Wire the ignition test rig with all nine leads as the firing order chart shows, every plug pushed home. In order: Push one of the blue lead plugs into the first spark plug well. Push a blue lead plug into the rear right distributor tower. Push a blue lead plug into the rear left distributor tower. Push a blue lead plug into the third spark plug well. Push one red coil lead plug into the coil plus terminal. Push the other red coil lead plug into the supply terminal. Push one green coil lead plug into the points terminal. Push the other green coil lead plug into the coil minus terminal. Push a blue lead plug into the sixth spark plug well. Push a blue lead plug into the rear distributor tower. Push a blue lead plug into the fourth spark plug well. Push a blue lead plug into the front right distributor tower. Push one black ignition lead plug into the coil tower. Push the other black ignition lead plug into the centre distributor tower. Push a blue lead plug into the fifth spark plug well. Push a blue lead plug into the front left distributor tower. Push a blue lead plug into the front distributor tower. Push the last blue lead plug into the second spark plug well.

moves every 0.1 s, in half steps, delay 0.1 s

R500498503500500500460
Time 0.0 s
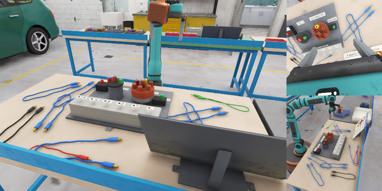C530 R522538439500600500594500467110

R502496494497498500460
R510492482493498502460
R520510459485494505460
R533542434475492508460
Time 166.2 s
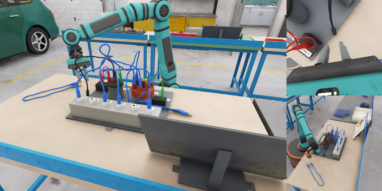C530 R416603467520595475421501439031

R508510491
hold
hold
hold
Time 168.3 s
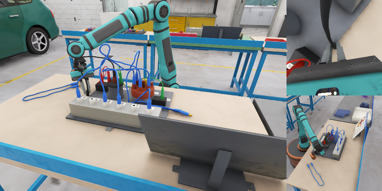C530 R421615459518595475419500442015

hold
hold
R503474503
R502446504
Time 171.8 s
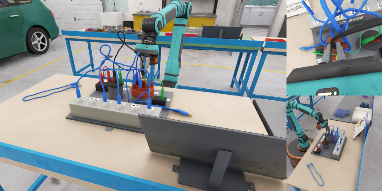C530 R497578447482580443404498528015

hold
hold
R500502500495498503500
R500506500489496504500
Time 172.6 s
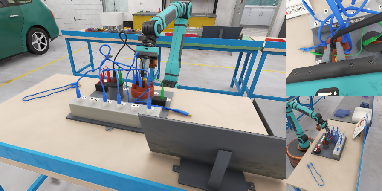C530 R497581447482577439404498527015

hold
hold
hold
R500514500503500500500
R500528500
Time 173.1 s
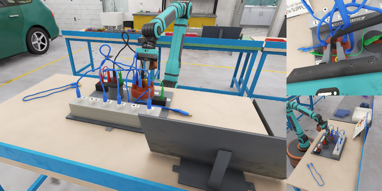C530 R497583447482577439404498527015

R500540500506500500500
R500540500507500498500
R500540500
R500532500
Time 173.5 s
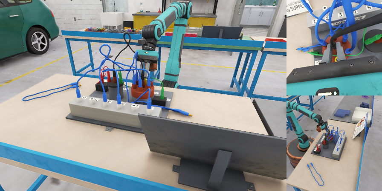C530 R497586447481577439404498527015

R500518500504500498500
R500506500504500498500
R500498500503500500500
R500494500
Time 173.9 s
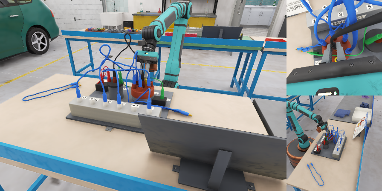C530 R497586447482577438404498527015

hold
hold
R500492503499500502510
R500492503499500502508
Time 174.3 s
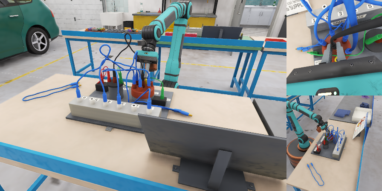C530 R497586447482577439404498526015

hold
hold
R500496503
R504482514
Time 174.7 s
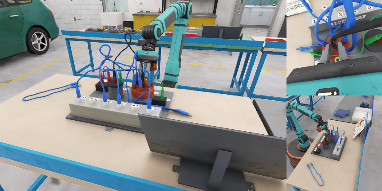C530 R497585447481577439404498526023

R509462529
R517432554
R522408572
R525386585
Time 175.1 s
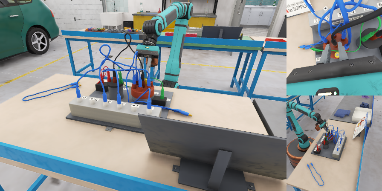C530 R499578453481577439404498526023

R518380589501502498518
R481400589515502495500
R436430593532504491500
R397466596546506487500
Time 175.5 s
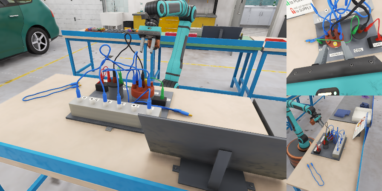C530 R498557471483582445404498527041

R377488600550508485500
R370504602553508485500
R367512599554508483500
R362524590555508482500
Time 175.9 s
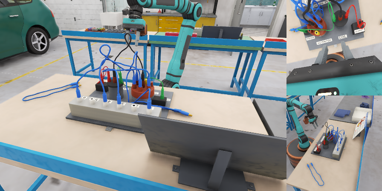C530 R477556489490596473405499530041

R357536577555508482500
R355550558553508482500
R357562541551508483500
R361572520547508485500
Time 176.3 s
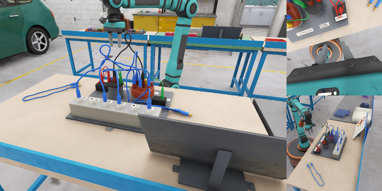C530 R452564500501600504406500534041

R366582506544506485500
R370588491539506486500
R375592482536506486500
R378592477536504486500
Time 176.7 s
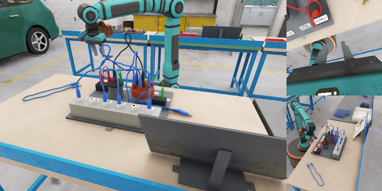C530 R431576500510596525407500537041

R381592476535504487500
R381590476533504486500
R385590477533506486500
R392588478530504486500
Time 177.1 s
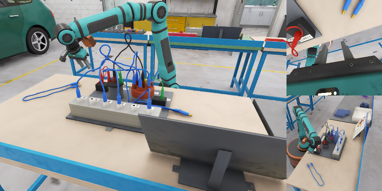C530 R407595495521586546409500541041

R404584480528504489500
R430570487521502491500
R454554492514502496500
R479530497
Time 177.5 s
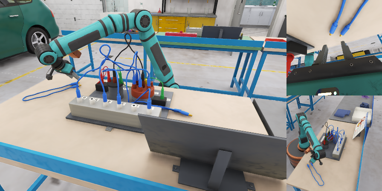C530 R392609492527577557409501542041

hold
R502500501500500500500
hold
hold
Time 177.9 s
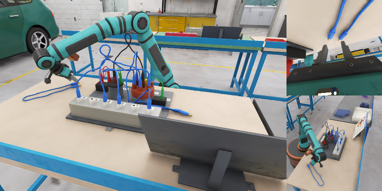C530 R391611492527577558410500543041

hold
hold
hold
R504494501
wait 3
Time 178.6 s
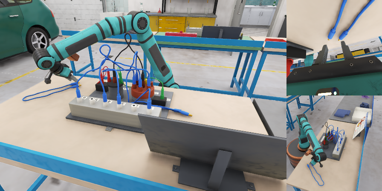C530 R391610492527577558410500543041

hold
R502518501
R502538501
R502554501500498500500
R502548501
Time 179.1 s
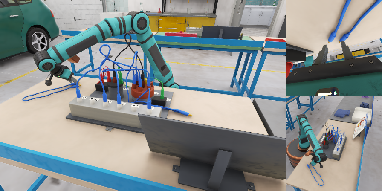C530 R391616492527576558409500542041

R502532501
hold
hold
R504496501500500500460
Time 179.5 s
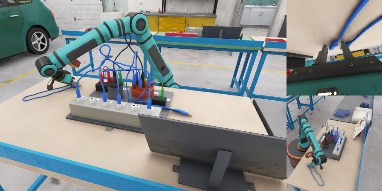C530 R391621492527576559409500542041

hold
hold
R502498501
hold
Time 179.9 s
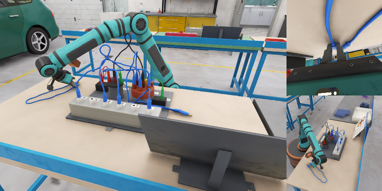C530 R392620492527576559409500542015

hold
hold
R503476500
R505452497496498502500
R520420477485490508500
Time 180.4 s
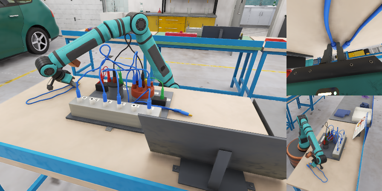C530 R391617492527577558409500542014

R538406456471482512500
R559412432457472516500
R570428415444464516500
R577450405437460515500
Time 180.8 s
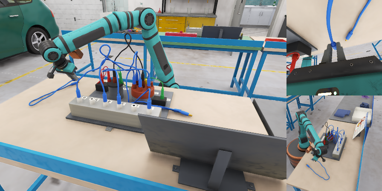C530 R400603482513589543404500528014

R578460401433458514500
R579470399433460508500
R580472398431460504500
R579472396432460499500
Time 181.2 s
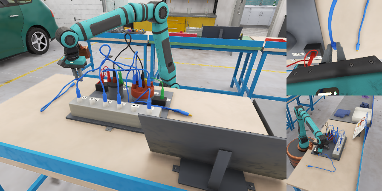C530 R411598466501599511400500505014

R579468396432460497500
R579462393431460491500
R580454389431462485500
R576442381432464481500
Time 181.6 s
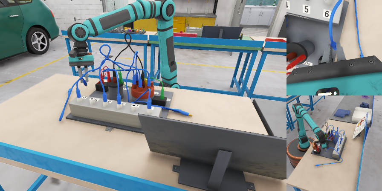C530 R427591445508594466402500478014

R573432375433468479500
R566436372439474479500
R559452376446480480500
R544488403463486484500
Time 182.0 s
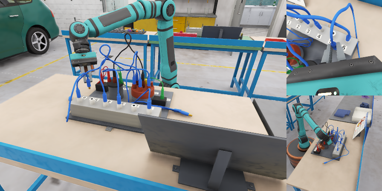C530 R438581423526574438408500462014

R530516434479492490500
R517522467
hold
hold
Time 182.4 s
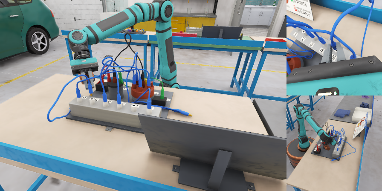C530 R442583414531567432409500458014

R502500501
hold
hold
hold
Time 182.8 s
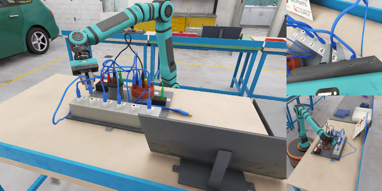C530 R442584414531567433409500458014

hold
R503502500497500500500
R503508500
R502514501
R502514501
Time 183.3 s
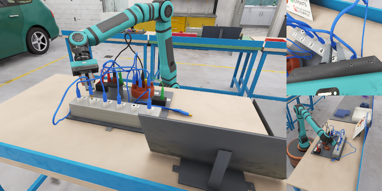C530 R442585414531566432409500458014

R502516501
R504518501
hold
hold
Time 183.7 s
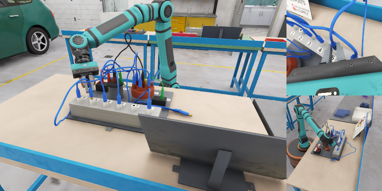C530 R442588414531566431409500458015

hold
R503504500501500498500
R503506500
R503516500503500500500
R504530498504500501500
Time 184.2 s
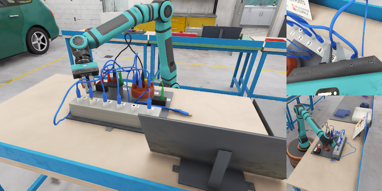C530 R442588414531565431409500459014

R504540498506500502500
R504540498506500502500
R504542498
R504534498
